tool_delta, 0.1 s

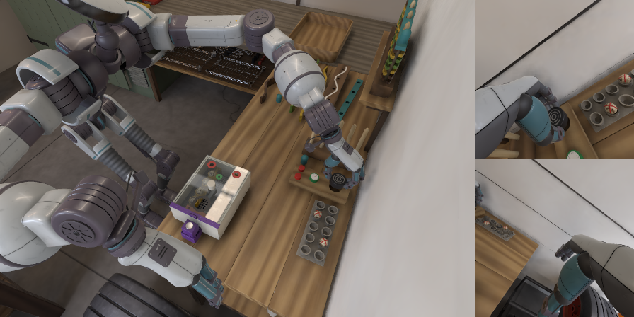R -116 597 171, -1 100 0, 90 1 -44, 119, tips 21 -14 152, 30 130 154, 6 130 155. L 336 797 548, 0 100 0, -89 0 46, 44, tips 22 -25 153, 34 -90 155, 8 -89 154. Base. Camera 880, -1 78 63, 100 2 0

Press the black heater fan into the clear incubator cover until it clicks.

R500500500t500500500i500500500m500500500 L500500498500500500485t501478495i499513497m500510497 B500500500
